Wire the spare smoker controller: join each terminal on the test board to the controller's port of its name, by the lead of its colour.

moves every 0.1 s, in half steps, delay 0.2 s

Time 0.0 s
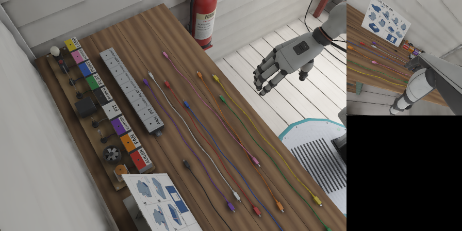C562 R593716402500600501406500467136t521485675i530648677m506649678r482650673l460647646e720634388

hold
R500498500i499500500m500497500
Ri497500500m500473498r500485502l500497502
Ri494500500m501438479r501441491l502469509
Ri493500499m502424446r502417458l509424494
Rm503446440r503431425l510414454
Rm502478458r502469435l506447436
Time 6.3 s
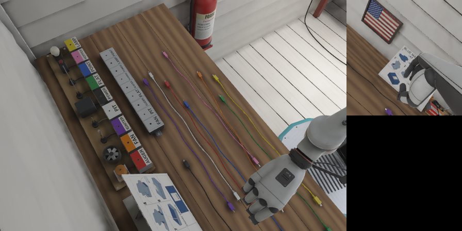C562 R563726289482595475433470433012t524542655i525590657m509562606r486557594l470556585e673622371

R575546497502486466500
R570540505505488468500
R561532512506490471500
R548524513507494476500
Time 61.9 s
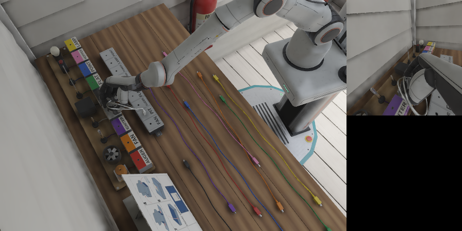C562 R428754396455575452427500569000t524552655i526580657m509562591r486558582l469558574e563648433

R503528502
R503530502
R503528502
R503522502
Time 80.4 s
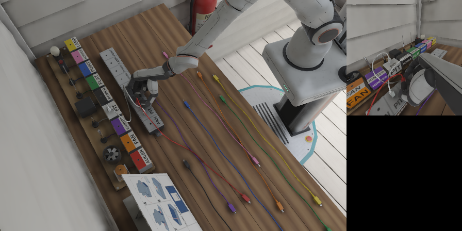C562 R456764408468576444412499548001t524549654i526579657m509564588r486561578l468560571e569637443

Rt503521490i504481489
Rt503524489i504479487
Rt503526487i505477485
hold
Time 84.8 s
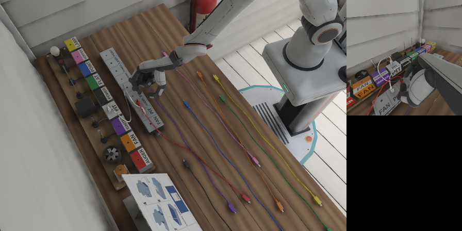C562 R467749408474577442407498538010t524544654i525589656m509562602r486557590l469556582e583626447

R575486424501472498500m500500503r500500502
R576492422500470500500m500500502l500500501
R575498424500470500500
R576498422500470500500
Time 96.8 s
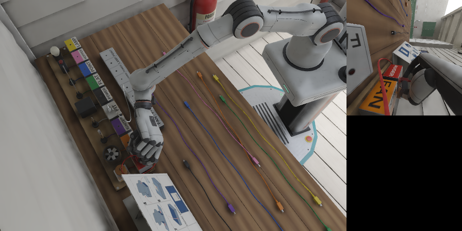C562 R460757344448554434573487432000t522553653i526583656m509564589r485562579l469560572e552670432

hold
R499518502
hold
hold
R501512503
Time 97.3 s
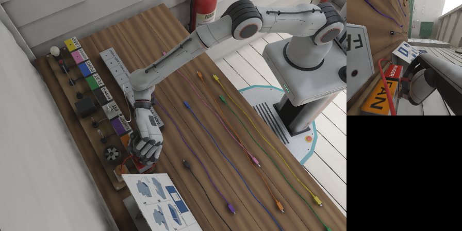C562 R460758344449554433573485433000t521554653i526583656m509564589r485562579l469560572e551671432

R501504503
R501498503
R501492506
R501490506
hold
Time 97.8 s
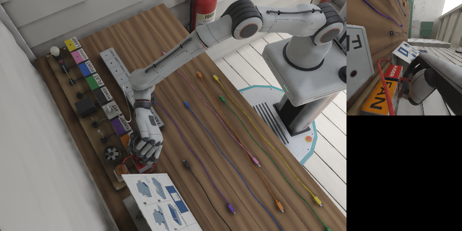C562 R460757344449555433572485433000t521553653i526583656m509564589r485562579l469560572e551670432

hold
R501500503
R501508503
R501516503
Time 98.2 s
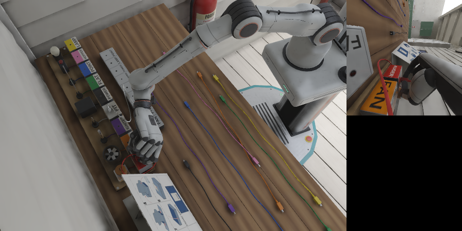C562 R460757344449554433572485433000t522553653i526583656m509564589r485562579l469560572e551670432

R501522503
R501522503
hold
hold
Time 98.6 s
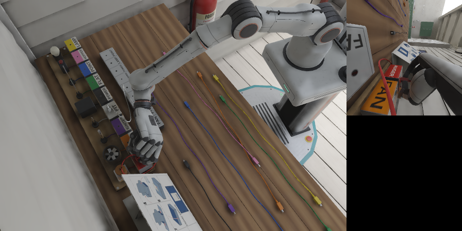C562 R460758344449554433573485433000t521554653i526583656m509564589r485562579l469560572e551671432

R501516503t504511495i502487494
R501510503t501500500i500499500l500500501
R501506503t500499500i500501500l500500501
R501502503t500498500i500502500l500500499
R501494503t500497500l501500499
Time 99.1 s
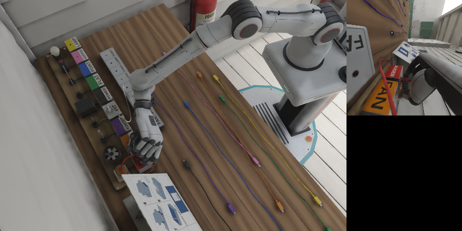C562 R460758344449555433572485433000t520553653i526585657m509564589r485562580l468560572e551671432

R502488504t500497500i500502499
R508486510t501493501i499505500m500498506r501497504l500500503
R515484518t503493502i499506500m500497510r500498504l501497507
R523472531499506497500i499503500m500497511r500497509l502497509
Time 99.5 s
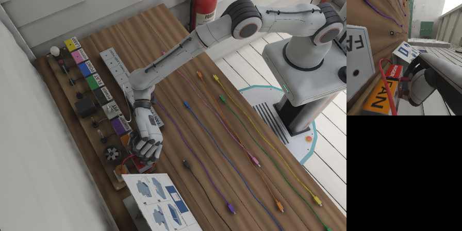C562 R460757345449554433572485433005t521549653i525588656m509564591r485561580l468560572e552669432

R526462537499512494500t503497501m500500509r500499506l501498504
R522460532500522493500i500499500m500501506l501500502
R515468521499530490500m500500503r500500503l500500502
R514472516498534487500m500500502r500500503
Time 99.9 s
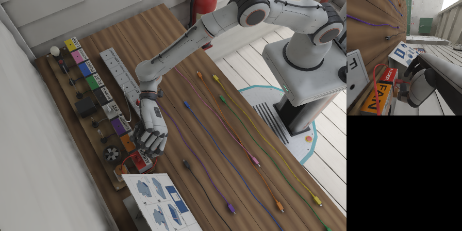C562 R464750352444555438565482426012t524543654i525591656m509562603r486558588l469557580e557656436

R512476519500534488500i500499500r500500503l500500502
R512476522499534490500r500500503l501500502
R516480524499534490500r500499502
R516482524499534490500r500499502l501499501
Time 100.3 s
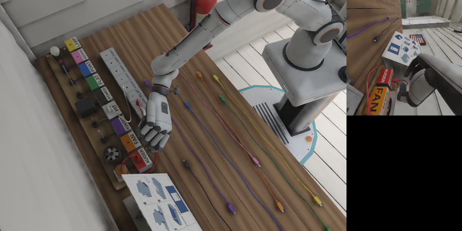C562 R466745356435560453541476412012t524543655i525591656m509562605r486558592l469557583e566643436

R515482526499536490500l501499501
R517484527499536490500
R517486527499534490500
R517486527499534490500
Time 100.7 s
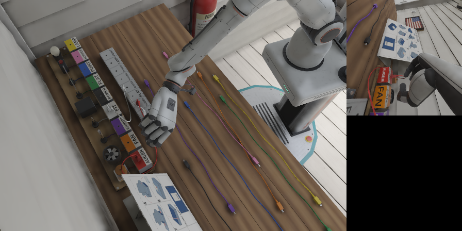C562 R469742363430565471514472405012t524543655i525591656m509562605r486557594l470556584e576633436

R515486528500536488500
R517488527500536488500
R517488527499534490500
R517488527499534490500
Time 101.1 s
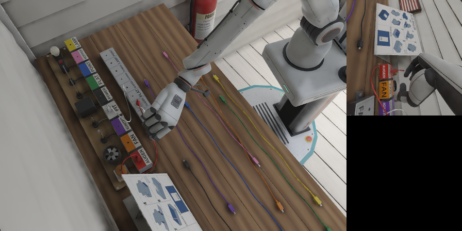C562 R473740370431572491482471406012t524543655i525591656m509562605r486557594l470556584e585626436

R514486527499536490500
R515488526499534490500
R515488526499534490500
R513488524501532491500
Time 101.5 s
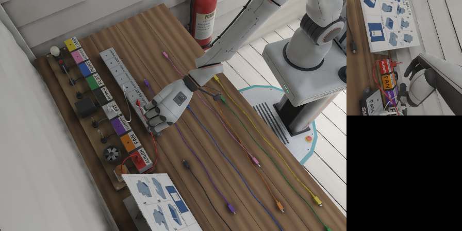C562 R477738377437578507456472415012t524543655i525591656m509562605r486557594l470556584e593622436

R511488523501530491500
R511490523500528493500
R511490521501526494500
R511490521501526494500
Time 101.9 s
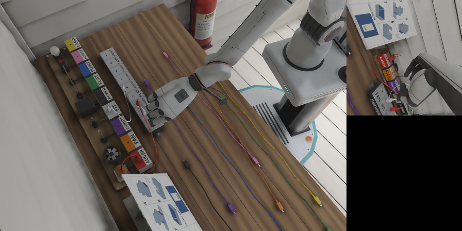C562 R480737383446582519436475427012t524543655i525591656m509562605r486557594l470556584e598619436

R509488520500526493500
R510490522500528493500
R509490524501528491500
R510488525501530491500
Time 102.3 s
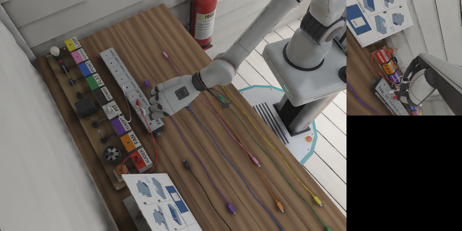C562 R482735387455585527423478440012t524543655i525591656m509562605r486557594l470556584e601618435

R511488528501532491500
R513488529502534489500
R513488529502536489500
R514488530502536489500
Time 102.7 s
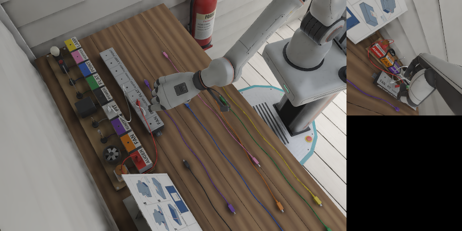C562 R487733393471589536408485463012t524543655i525591656m509562605r486557594l470556584e603618435

R513488529500536488500
R513488529502530489500
R514488530502524492500
R510490525502516497500
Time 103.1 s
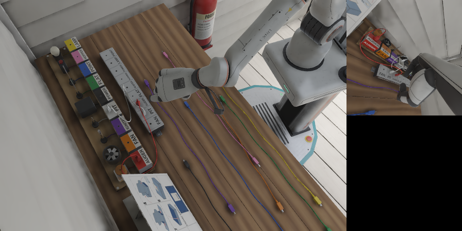C562 R490732399486591539402492484012t524543655i525591656m509562605r486557594l470556584e602618434

R506492518
R503494511501502498500
hold
hold
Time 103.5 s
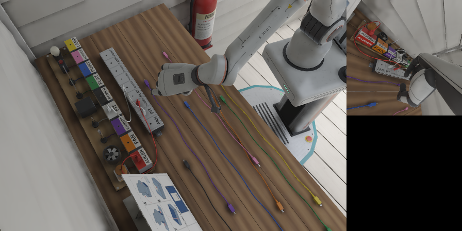C562 R492731402491591540401494492012t524543655i525591656m509562605r486557594l470556584e603618434

hold
hold
hold
B499494500
B497481500
